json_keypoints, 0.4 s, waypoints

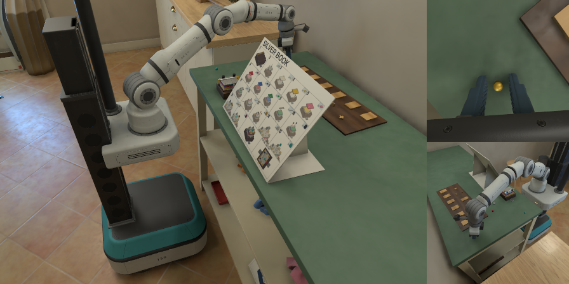R 796 176 864, 19 -11 -98, -50 -87 0, 27. Base. Camera 12 -1033 1506, 23 73 -64, 95 -31 -1
{"arm": {"points": [773.1, 189.2, 981.0, 807.5, 196.2, 863.9, 784.1, 155.4, 864.0]}, "base": [0.0, 0.0, 0.000]}

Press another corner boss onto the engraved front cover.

{"arm": {"points": [772.7, 189.0, 982.7, 800.2, 184.7, 865.6, 790.0, 167.3, 865.5]}, "base": [0.4, 0.0, 0.000]}
